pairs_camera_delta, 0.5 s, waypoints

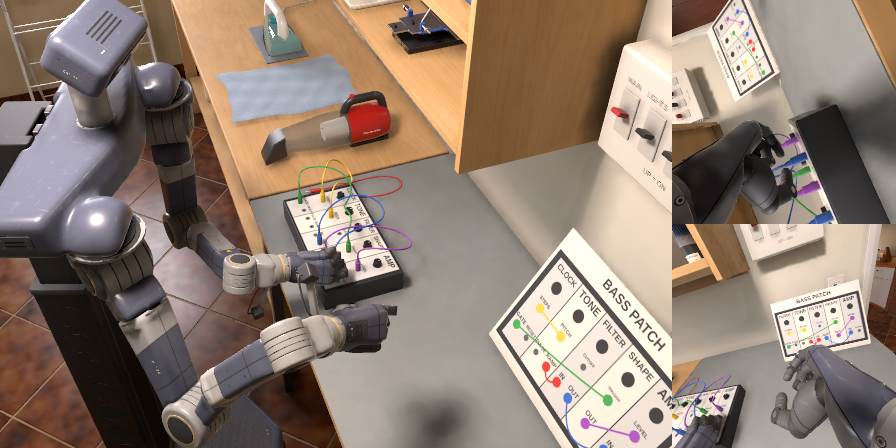R 49 147 1224, 3 -7 100, 100 -1 -3, 9, tips 17 30 107, 18 64 108, 6 43 74, -10 40 66, -21 39 59. L -7 79 1566, 43 -33 84, -90 -27 35, 8, tips 18 -30 107, 18 -64 108, 7 -43 74, -10 -40 66, -21 -39 59. Base. Camera 2053, -3 -74 -67

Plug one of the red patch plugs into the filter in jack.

R: position x=+0 y=+0 z=-1 grip=+1 thumb thumb_x=-1 thumb_y=-1 thumb_z=+0 index index_x=-1 index_y=+0 index_z=+0 middle middle_x=+0 middle_y=+0 middle_z=+0 ring ring_x=+0 ring_y=+0 ring_z=+0 little little_x=+1 little_y=-1 little_z=-1 | L: position x=-3 y=-87 z=-38 rotation rx=-1.8 ry=+6.5 rz=+7.5 grip=+1 thumb thumb_x=+0 thumb_y=+0 thumb_z=+0 index index_x=+0 index_y=+0 index_z=+0 middle middle_x=+0 middle_y=+0 middle_z=+0 ring ring_x=+0 ring_y=+0 ring_z=+0 little little_x=+0 little_y=+0 little_z=+0 | base forward=+0 left=+0 turn_left=+0.0
